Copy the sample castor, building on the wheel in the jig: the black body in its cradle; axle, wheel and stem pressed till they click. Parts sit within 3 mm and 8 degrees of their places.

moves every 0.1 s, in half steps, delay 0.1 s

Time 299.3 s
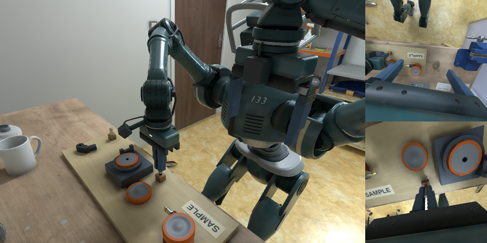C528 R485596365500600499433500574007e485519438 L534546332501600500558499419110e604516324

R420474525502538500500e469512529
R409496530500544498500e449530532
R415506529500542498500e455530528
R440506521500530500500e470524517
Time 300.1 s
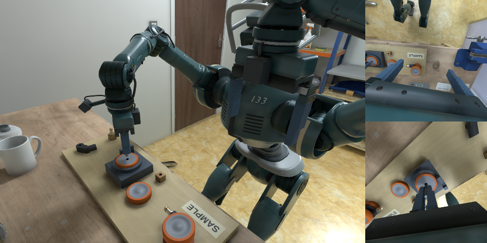C528 R462589373500600500467500595007e474525447 L534546332501600500558499419110e604516324

hold
hold
R500508500
R500516500500500502500
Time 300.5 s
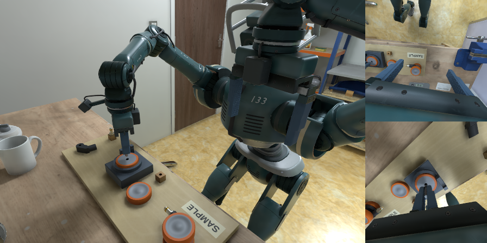C528 R461589373500600500467500595007e474525447 L534546332501600500558499419110e604516324

R500520500
R500520500
R500522500
R500524500
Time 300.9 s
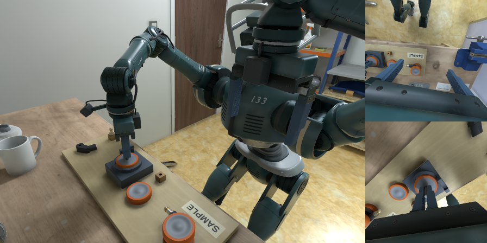C528 R462593373499600500467500595007e473526446 L534546332501600500558499419110e604516324

R500522500
R500526500
R500528500
R500524500
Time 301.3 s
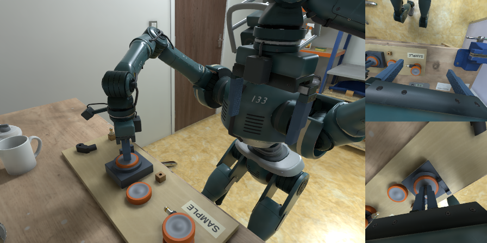C528 R462595373499600499468500595007e473526446 L534546332501600500558499419110e604516324

R500514500
R500504500
R500500500
hold
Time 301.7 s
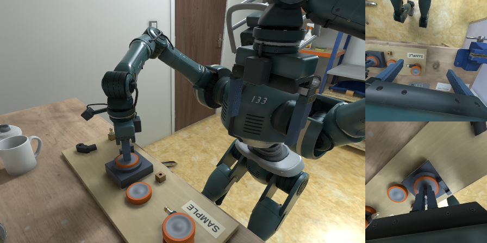C528 R462595373499600500468500595007e473527446 L534546332501600500558499419110e604516324

hold
R500500500500500500533
hold
R500498500
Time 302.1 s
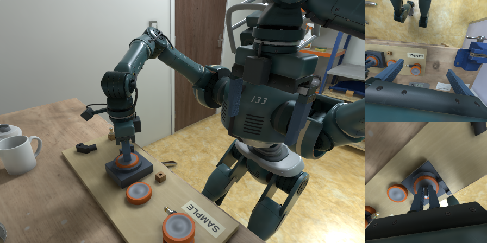C528 R462595373499600500468500595018e473527446 L534546332501600500558499419110e604516324

R500494500
R500486500500502500500
R500476500500504500500
R498454502500510500500
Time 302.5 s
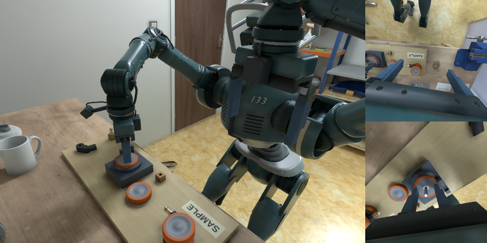C528 R461593373499600500468500595040e473526446 L534546332501600500558499419110e604516324

R487442507500518500500
R460460523500524500500
R432490538500528500500e475516530
R418514547500528498500e465528535
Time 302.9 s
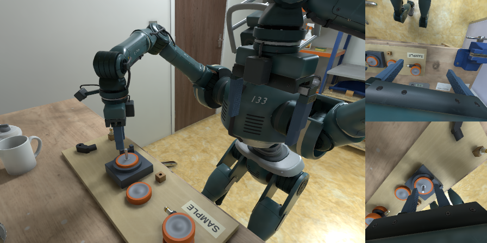C528 R456584376499600500482500598040e474523448 L534546332501600500558500419110e604516324

R415522549500528500500e463536533
R415522549500528500500e467536529
R415524549500528500500e474532524
R415524549500526500500e474534520
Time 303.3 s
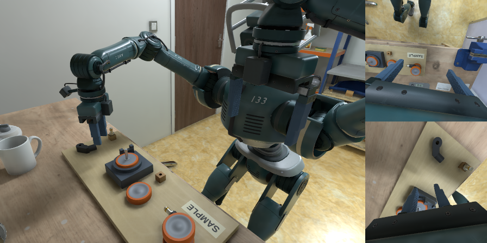C528 R437588386500600499504501600040e467531456 L534546332501600500558499419110e604516324

R418524547502526500500e477538516
R424522544502524500500
R435518536500522502500
R454512526500516502500
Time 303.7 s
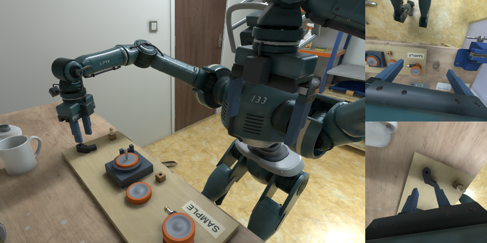C528 R420593396500600500522500597040e462538459 L534546332501600500558499419110e604516324

R472508518500510500500
R487504507
hold
hold
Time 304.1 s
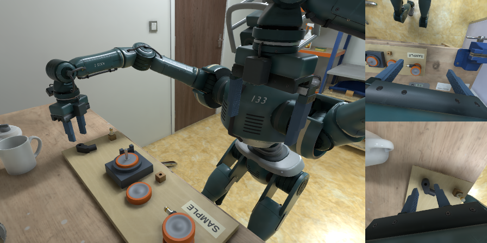C528 R415595399500600500529500596040e461541459 L534546332501600500558499419110e604516324

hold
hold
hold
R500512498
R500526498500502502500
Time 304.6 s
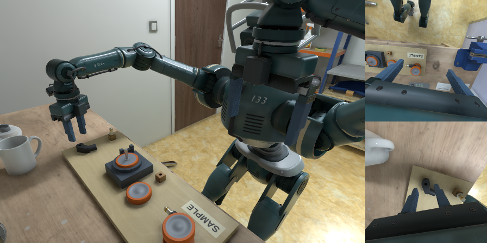C528 R415595399500600500528500596040e461541459 L534546332501600500558499419110e604516324

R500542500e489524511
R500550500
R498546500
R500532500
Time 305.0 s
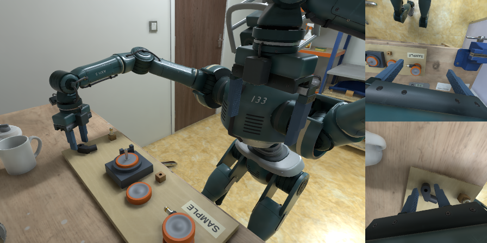C528 R414605399499600500529500596040e458546460 L534546332501600500558499419110e604516324

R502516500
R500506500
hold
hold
